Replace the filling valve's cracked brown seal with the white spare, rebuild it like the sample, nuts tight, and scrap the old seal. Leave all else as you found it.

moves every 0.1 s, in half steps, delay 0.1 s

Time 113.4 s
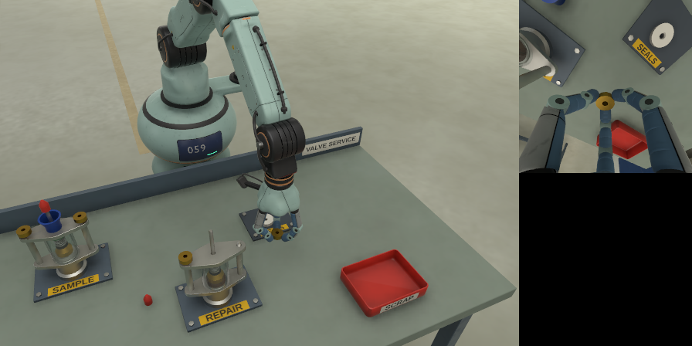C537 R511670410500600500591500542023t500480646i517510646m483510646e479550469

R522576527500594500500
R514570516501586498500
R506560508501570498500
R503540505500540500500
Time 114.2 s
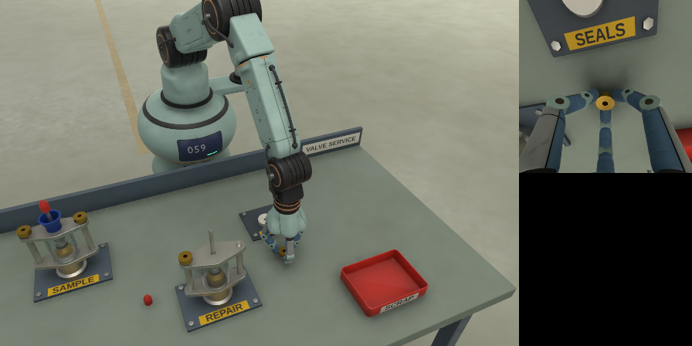C537 R515691416500600500594500466023t500480646i517510646m483510646e486562464

R500504500t500499500i501501500m499500500
Rt500497500i503501500m498501500
Rt500495500i504502500m496502500
Rt500493500i506503500m494503500
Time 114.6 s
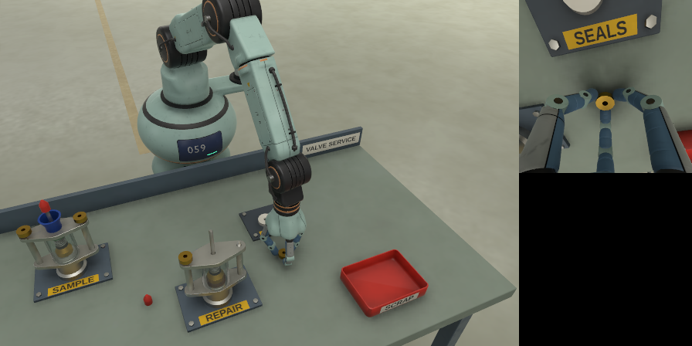C537 R515692415500600500594500467028t500478647i519511647m481511647e486563464

Rt500494500m495503500
R500500500t500495500i503502500m497502500
hold
R500500500500502500500t500501500
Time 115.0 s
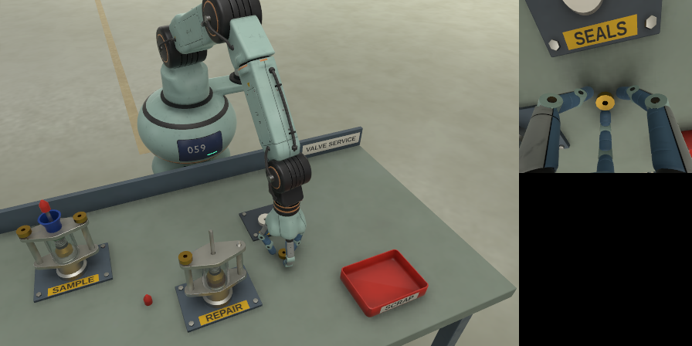C537 R515692416500600500594500467040t500471647i523513646m477514647e486563464

Rt500501500i499499500m502499500
Rt500505499i494497498m506496498
Rt500501500i500500501m500500499
R500496500i501501500m498501500
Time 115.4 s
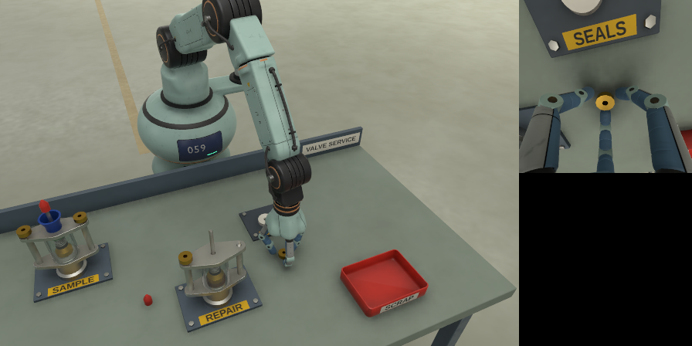C537 R515692416500600500594500466034t500473646i521512646m479512646e486563464

R500480500
R500462500500506500500
R495442496501540496500
R489430493504578495500
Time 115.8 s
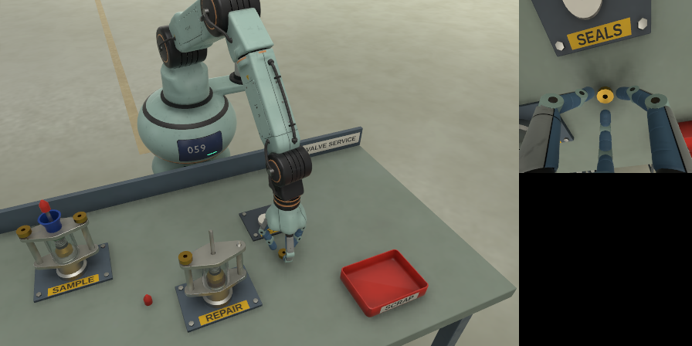C537 R515686415500600500592500461038t500473647i523513646m477513646e485560465

R479428486505598495500
R470430481505600495500
R463434475507598496500
R458438472507600496500
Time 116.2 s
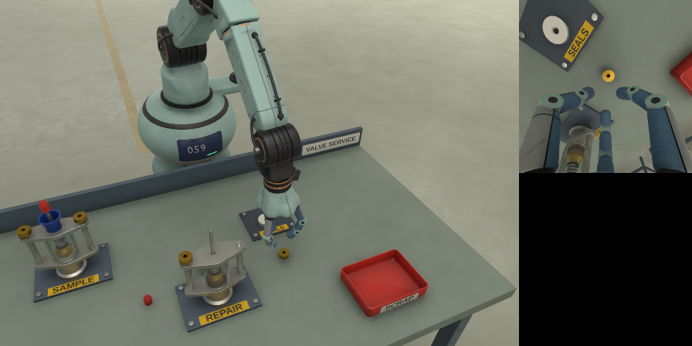C537 R510671412504600501544499410038t500473647i523513646m477513646e479550468

R458440472509600496500
R458440472511598497500
R458438472511600497500
R458440472513600497500
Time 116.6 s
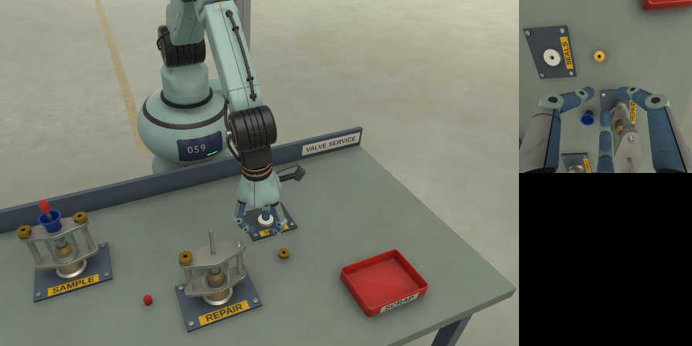C537 R501657406509600504470506405038t500473647i523514646m477513646e471544470

R458440472513598497500
R460442472515596500500i501500500
R458440472516598500500
R456442471516600500500
